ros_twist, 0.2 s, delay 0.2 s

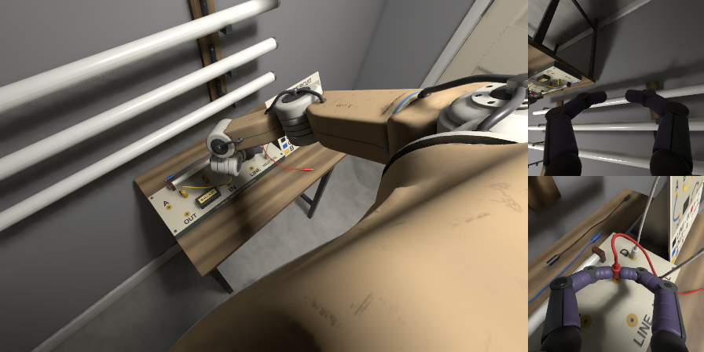R 507 -371 839, 47 -66 -59, -83 -56 -3, 6, tips 0 -12 130, 0 11 130. L 344 350 1010, 58 -27 -77, 42 91 0, 24, tips 0 21 130, 0 -20 130. Base. Head -42 56. Camera 69 -46 1445, 41 -38 -83, -67 -74 0

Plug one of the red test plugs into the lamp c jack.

right_twist: {linear: {x: 0.000, y: -0.002, z: -0.001}, angular: {x: -0.04, y: 0.01, z: 0.03}}
right_gripper: {position: 0.000}
right_thumb: {thumb_x: 0.000, thumb_y: -0.040, thumb_z: 0.030}
right_index: {index_x: 0.000, index_y: 0.050, index_z: 0.045}
left_twist: {linear: {x: 0.000, y: 0.000, z: 0.000}, angular: {x: 0.00, y: 0.00, z: 0.00}}
left_gripper: {position: 0.024}
left_thumb: {thumb_x: 0.000, thumb_y: 0.000, thumb_z: 0.000}
left_index: {index_x: 0.000, index_y: 0.000, index_z: 0.000}
cmd_vel: {linear: {x: 0.000, y: 0.000}, angular: {z: 0.00}}
head: {pan: 0.00, tilt: 0.00}
